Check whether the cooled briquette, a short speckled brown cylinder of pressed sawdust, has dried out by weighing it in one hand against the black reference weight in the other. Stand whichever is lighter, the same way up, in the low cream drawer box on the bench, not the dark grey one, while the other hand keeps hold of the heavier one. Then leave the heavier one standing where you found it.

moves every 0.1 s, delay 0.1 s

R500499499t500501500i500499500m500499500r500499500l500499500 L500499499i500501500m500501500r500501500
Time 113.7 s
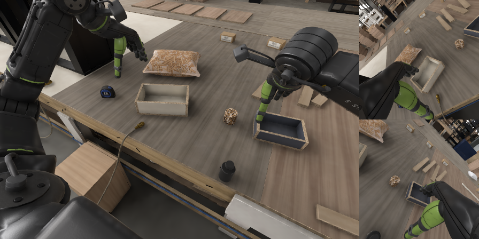C545 R561579342499600500550500587096t515488623i521606624m504606625r487607622l472604602e601550267 L465562368500600500450500413096t515512623i521394624m504394625r487393622l472396602e404565321

R500500498t500504501i500498501 L504500500
R499501497t500509502i500495501m500497500r500498500l500499501 L509502501t500499500l500501500e502500502
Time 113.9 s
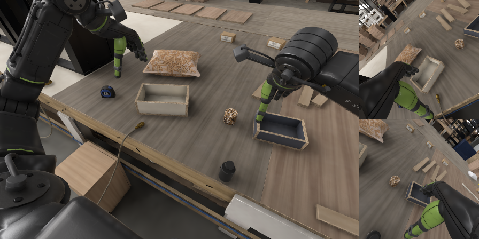C545 R560579342499600500550500587096t515489623i521604625m504606625r487606622l472603603e601550267 L465563369500600499450500413096t515512623i521396624m504394625r487394622l472396602e405566321

R498503496500499500500t500501500i500499500m500498500 L519507503500499500500m500501500r500501500l500501501e509502507
R497504495500498500500t500499500i500499500m500497500r500497500l500499501 L529513506500498500500t500498501i500501501m500502500r500502500l500501501
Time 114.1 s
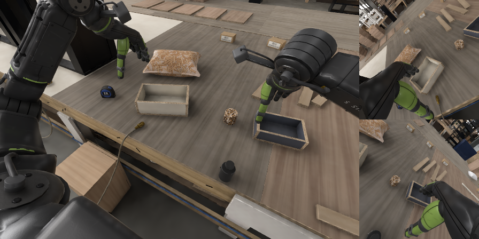C545 R560579341500600500550500587094t515494625i521601625m504604625r488605622l472603603e602550267 L468564369500600499450500413096t515511623i521395624m504395625r487394622l472397603e406566322

R495507493500497500500t500497500i500501500r500498500l500498501 L539517510500498500500
R494510491500497500500t500500501i500499500m500497500r500497500l500498501 L544519512501498500500t500498501i500502501m500502500l500501501
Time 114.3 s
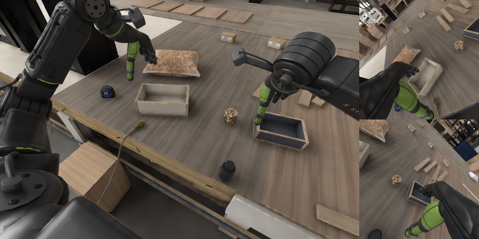C545 R559581340500600500548500588096t515491624i521603625m504603625r488603622l472602603e602551267 L477568372500600499452499412096t515510624i521396625m504396625r488396622l472397603e412568326

R492513489500496500500 L546520511501498500500
R490514487501495500500t500502500i500498500r500499500l500502499 L546521511501498500500m500501500r500501500l500501500
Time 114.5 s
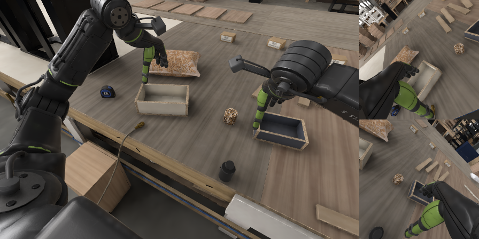C545 R557584338500600500545500589095t515491624i521601625m504601625r488602622l472601604e602553266 L486572374500600499453500412096t515509624i521397625m504397625r488396622l472398603e420571330

R489516486500495500500t500504501i500497501r500498500l500499501 L545521511500498500500i500501500m500501500
R488517486500495500500t500511503i500494502m500497501r500497500l500497502 L546520511500497500500t500499500i500499500m500501500r500501500l500498499
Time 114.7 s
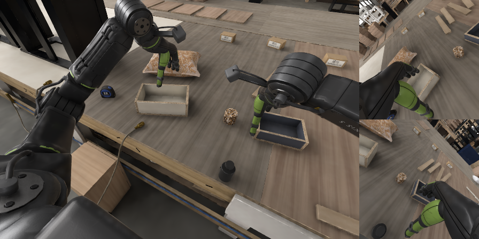C545 R555588335500600500542500591093t515493624i521600625m504601625r488601622l472602603e603555265 L496577377500600499454499411096t515509624i521398625m504397625r488397622l472399604e428574333

R488518486500495500500t500503501i500497501m500499500 L546520511t500496501i500501500m500501500r500501500l500500501
R489519486500495501500t500513502i500492501m500496500r500497500l500497502 L545521512501498500500t500499500i500502500m500501500l500498499
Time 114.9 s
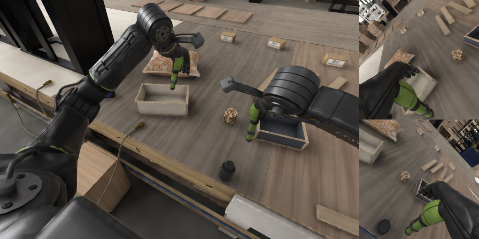C545 R552592332500600500538500592084t515499626i521597627m504599626r488599622l472599605e604557265 L506582380500600499456499410095t515508624i521397625m504398625r488397622l472397603e436575335

R490519487500495501500t500497499i500500499 L545521512501498500500t500497501i500503501m500501500r500502500l500503502
R491519488500494500500t500497498i500500499m500497500r500498500l500499501 L546521511501498500500t500493501i500504501m500503500r500502500
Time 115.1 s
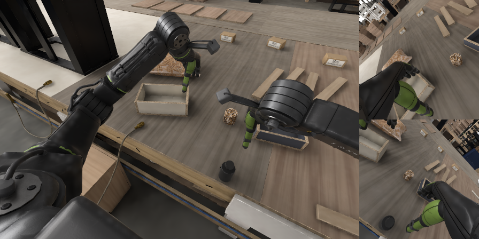C545 R549596330499600500535500594077t515504627i521593627m504597625r488598622l472598606e604560264 L516587382500600499458499409092t515507625i521400626m504398625r488398622l472397603e444577336

R491520489500494500500t500494498 L546521511501498500500t500497500i500502500m500501500r500502500
R491521490500495500500t500496499i500501500r500497500l501498501 L545520512501497500500t500492501i500504500m500502500r500502500l500502501
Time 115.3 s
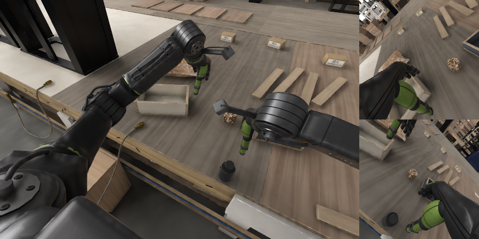C545 R547601328500600500531500595083t515498625i521595626m504596625r488597622l472597606e605562263 L526591385499600499459499409085t515502626i521402626m504400625r488399622l472400605e453578336

R492522490500495500500t500508501i500495500m500496500r500498500 L545520512501497499500t500501500i500499500m500502500
R493522491500494500500t500501500i500501500m500500499r500497500l500499500 L546520512501498499500t500503499i500499499m500501500
